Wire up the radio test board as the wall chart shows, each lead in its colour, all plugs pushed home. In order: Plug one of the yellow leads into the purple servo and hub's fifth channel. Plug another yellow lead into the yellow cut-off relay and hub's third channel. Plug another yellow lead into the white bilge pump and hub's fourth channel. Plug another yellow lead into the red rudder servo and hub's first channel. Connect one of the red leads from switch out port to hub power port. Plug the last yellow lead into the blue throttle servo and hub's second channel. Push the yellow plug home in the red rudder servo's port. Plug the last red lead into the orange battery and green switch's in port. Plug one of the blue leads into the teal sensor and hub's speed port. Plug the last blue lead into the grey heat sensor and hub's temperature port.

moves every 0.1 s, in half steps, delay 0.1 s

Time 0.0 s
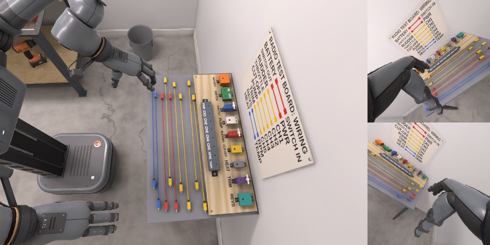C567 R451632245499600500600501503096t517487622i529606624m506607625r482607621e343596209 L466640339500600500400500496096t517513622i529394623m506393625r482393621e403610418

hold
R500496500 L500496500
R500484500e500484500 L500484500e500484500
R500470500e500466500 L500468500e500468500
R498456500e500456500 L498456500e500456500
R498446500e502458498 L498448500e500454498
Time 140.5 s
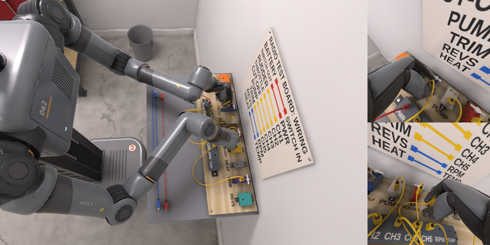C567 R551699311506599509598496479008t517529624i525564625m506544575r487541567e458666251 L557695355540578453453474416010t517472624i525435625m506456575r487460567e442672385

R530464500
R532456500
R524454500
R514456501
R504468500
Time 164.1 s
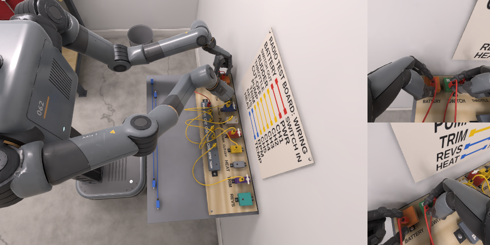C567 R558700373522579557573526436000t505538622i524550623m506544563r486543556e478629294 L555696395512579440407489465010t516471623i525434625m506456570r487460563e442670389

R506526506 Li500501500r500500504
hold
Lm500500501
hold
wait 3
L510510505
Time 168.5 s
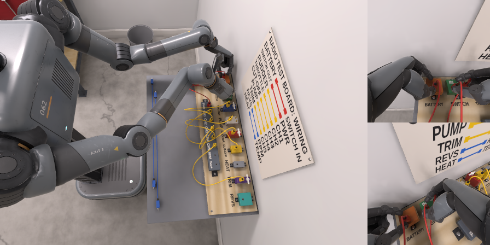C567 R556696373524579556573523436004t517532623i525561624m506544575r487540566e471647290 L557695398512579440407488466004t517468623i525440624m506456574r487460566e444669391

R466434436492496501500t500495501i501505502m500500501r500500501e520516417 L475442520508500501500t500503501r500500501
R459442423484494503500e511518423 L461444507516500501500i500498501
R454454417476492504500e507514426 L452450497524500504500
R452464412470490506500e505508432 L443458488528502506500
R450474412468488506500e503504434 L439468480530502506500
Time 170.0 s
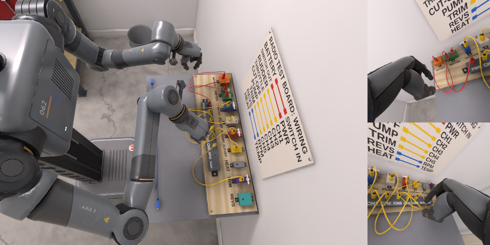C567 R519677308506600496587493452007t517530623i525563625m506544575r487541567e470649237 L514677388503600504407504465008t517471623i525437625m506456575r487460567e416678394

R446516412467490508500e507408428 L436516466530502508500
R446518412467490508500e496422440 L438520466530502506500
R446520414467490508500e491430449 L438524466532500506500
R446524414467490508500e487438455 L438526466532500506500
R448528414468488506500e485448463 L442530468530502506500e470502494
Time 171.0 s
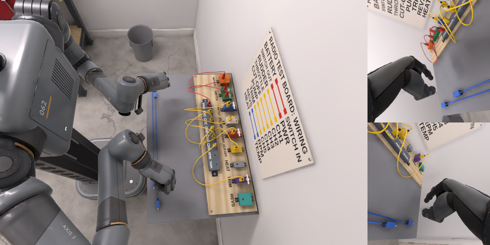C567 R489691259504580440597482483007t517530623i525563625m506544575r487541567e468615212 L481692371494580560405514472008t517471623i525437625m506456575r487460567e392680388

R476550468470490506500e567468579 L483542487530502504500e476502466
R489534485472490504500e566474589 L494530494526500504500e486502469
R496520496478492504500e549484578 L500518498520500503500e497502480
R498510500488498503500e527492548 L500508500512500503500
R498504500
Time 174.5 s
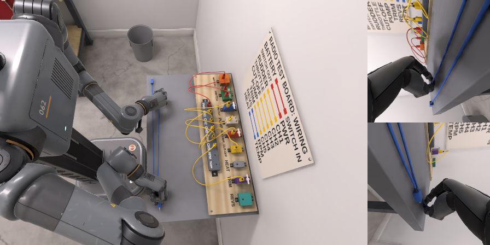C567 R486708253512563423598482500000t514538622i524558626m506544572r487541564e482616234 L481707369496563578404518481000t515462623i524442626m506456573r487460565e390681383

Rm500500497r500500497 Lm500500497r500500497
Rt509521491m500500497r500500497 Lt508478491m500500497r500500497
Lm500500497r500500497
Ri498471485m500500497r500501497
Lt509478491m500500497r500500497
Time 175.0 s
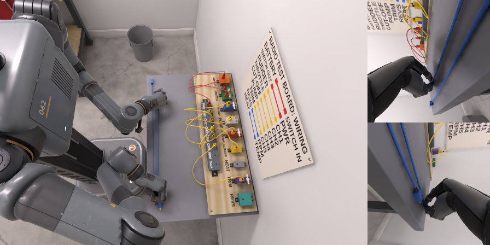C567 R486708253512563423598482500000t513539622i524558626m506544568r487541560e482616234 L481707369496563578403518481000t513461622i524442626m506456568r487460560e390681383

Rm500500497r500501498
Lm500500497r500499498
hold
R498504498 L498506502498500504500
R506494500510500503500 L508494501490502503500t509478490m500499499r500499499
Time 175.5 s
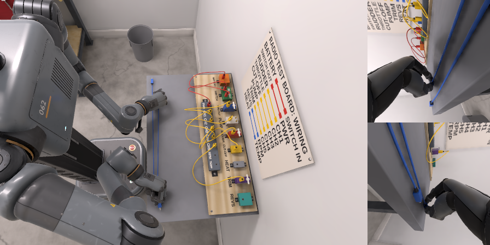C567 R486708253512563423598482500000t513539622i524558626m506544564r487542557e482616234 L481707369496563578403518481000t514461622i524442626m506456564r487459558e390681383

R518480501520502503500t510522491m500501499r500501499 L520478499480504505500
R534458502528502504500t510519492i498474487e472436438 L536452498472506504500t509480492i498526488r500499499
R544444505536502504500t509512496i498481492e444434410 L546434495466508506500t509487496i499518492m500500499r500499499e540508499
R552434504538502503500t509509498i499485494e419444394 L553426488464508506500t509491497i499515494e562508498
R558430502538502501500t508512496i499484493e403460397 L560424478464508505500t508487496i499518493e572506479
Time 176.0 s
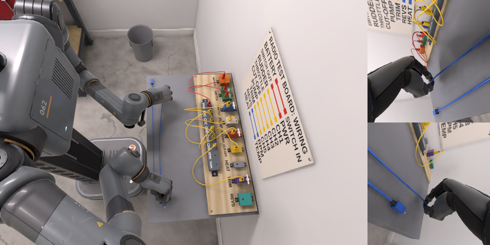C567 R493700254508579440599486495000t516536623i524557626m506545563r486543556e471602216 L489697368496579561402509482000t516463623i524443626m506455563r486457556e398682382

R564432498538502501500t506517494i499482492e398470411 L560428466462508505500t505483494i498520492e582502472
R567436495538502501500t504520493i498480491e406470433 L561434456462508505500t504484495i499517493e588496472
R571442493538502501500t504523492i498478490 L562444450464506504500t503487496i499514495e592490478
R573446493538502503500t505525490i498476488 L562454444464506504500e593484492
R577452493538502503500t506527489i498473486 L562464438462508505500t504484494i499516493e592478506
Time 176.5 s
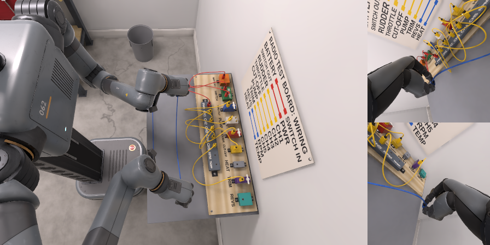C567 R509685254506594467599490488000t517535624i524556625m506545563r486543556e452594201 L504682357495594534401500487000t518465624i524443626m506455563r486457556e416682376

R581460492538502503500 L561470434462508505500t504481493i498519491e585472514
R583468490538504501500 L561476432462508503500t504479492i498521490e575470517
R585474492538504501500 L559484428462508503500t505477491i498524489e567468519
R587482492538502503500 L559492426462506505500t506475489i498526487e559468520
R589492492538502503500 L559500426462506505500t507474489i498527487e553466524
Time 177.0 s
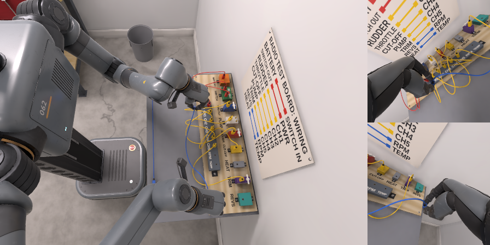C567 R531675253503600501598497483000t516536623i524556625m506545563r486543556e445589199 L520674338492600501400492496000t516464623i524443625m506455563r486457556e438674379

R589504490538504501500 L557510426462506503500e546468525
R587516490538504503500 L555518426462506503500i498527486e537474517
R583530492538502503500 L553526425460508505500e530478508
R577542493536502502500 L551536429460508503500e524480504
R559552492532504502500 L542544443466504504500e514486503
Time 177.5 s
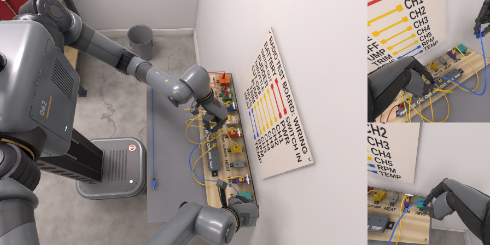C567 R556678252501592539598507481000t516536623i524556625m506545563r486543556e459592206 L537677314484592465401486508000t516464623i524444625m506455563r486457556e453664383

R542552495526504502500e544532529 L533548456472502502500e504496494
R532554494524502502500e533550518 L527550464474504502500e502500494
R524554496522502502500 L518554473474504502500e500500504
R512552495520502501500 L513554487476502500500e494504506
R504536496512502501500t507523491i498476489 L506542496486500499500
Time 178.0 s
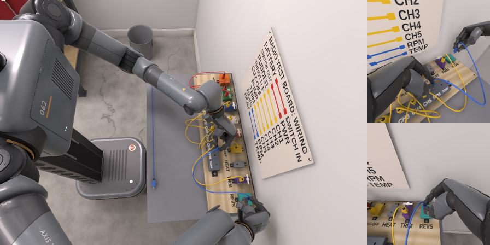C567 R566689252501581559598512481000t516536623i524556625m506545563r486543556e466602210 L544688303480581445402486516000t516464623i524444625m506455563r486457556e455663382

R500518500t507516495i499483493 L500526498
R500506502500500498500t507513496i499487495 L498512500500500500500t504478491i498525488
Rt506513496 L498506504500500500500t503485495i499517493
L500504502t503489497i499514495
hold
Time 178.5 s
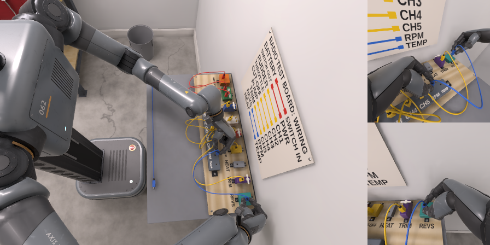C567 R566695251502578563597513481000t518535624i524557626m506545563r486543556e466609210 L544694302479578440402487517000t514464623i524444626m506455563r486457556e453664382

hold
L500500502t504487496
hold
hold
L498500500
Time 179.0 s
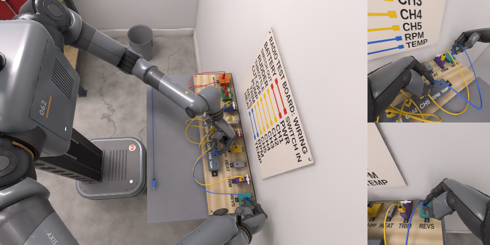C567 R566695251502578563597513481000t518535624i524557626m506545563r486543556e466609210 L545694302479578440402487517000t514465623i524444626m506455563r486457556e453664382

L496496500
L494494500
L494494500
Rt503514496
hold
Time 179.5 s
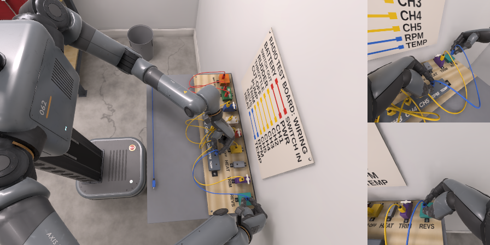C567 R566695251502578563597513481000t517535624i524557626m506545563r486543556e466609210 L543693302479578440402487517000t514465623i524444626m506455563r486457556e453664382

hold
hold
R498506500496500500500 L500504498507500509500
R498512500494500500500 L500508496513500517500
R500512500494500500500 L502506494513500515500t504486496i499516494
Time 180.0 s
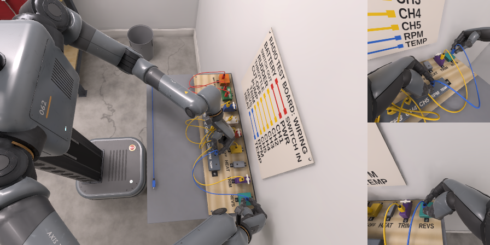C567 R566696251502579562597512481000t517535624i524557626m506545563r486543556e466609210 L543694302476579443403482516000t514465623i524444626m506455563r486457556e454664382

R500506498496500500500 L504504496509500511500t504487496i499514494e524478498
R498502500 L502502498
R498500500498500500500 Li499514494e511488511
hold
hold
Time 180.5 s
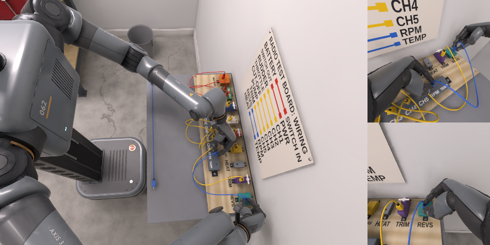C567 R566697251502581559597512481000t517535624i524557626m506545563r486543556e467607211 L544695301471580447404475515000t514465623i524444625m506455563r486457556e459659381

hold
R500500500
hold
R500500502 L500504502502500502500
R500504502498500500500 L500508502504500502500
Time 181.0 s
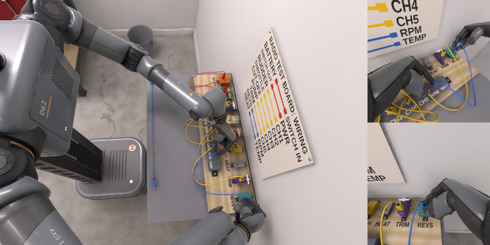C567 R566697251502581559597512481000t517535624i524557626m506545563r486543556e467607212 L544695301471580448404475515000t514465623i524444625m506455563r486457556e459659381

R502508502 L502510500504500502500
R502510504498500502500 L502510496502500502500
R504512504 L502512496502500504500
R504514502498500504500t503515495i499486494 L502516496t505485496i499515494
R504516500t503518494i498483493 L504518496502500504500t505483495i499518493
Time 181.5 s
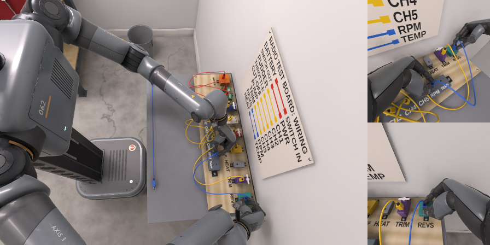C567 R566699252501582558597513481000t517535624i524556626m506545563r486543556e469608213 L544697301469580449405472514000t514465623i524445625m506455563r486457556e461657379

R506520500500500504500t503520492i498481491 L504520496t504480493i498520491e510492503
R504522500t504523491i498478490 L504520498t505477492i498522490e509490509
R502522502t504525490i498476489 L502522502502500502500t506474490i498523488e505492508
R500520500t506527489i498475487 L500522502t508472489i498525487
R498522498t506526489 L498522504t508472489
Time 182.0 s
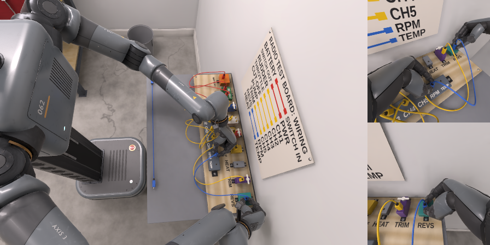C567 R567700252500581558597514481000t515536623i524556625m506545563r486543556e469610214 L544698300468580450405471515000t511465623i524448625m506455563r486457556e463655380

L500522502
R502522498t507526489 L504524502i498524487
R506524500 L508522499
R508522503 L508518497
R506522504 L504518496
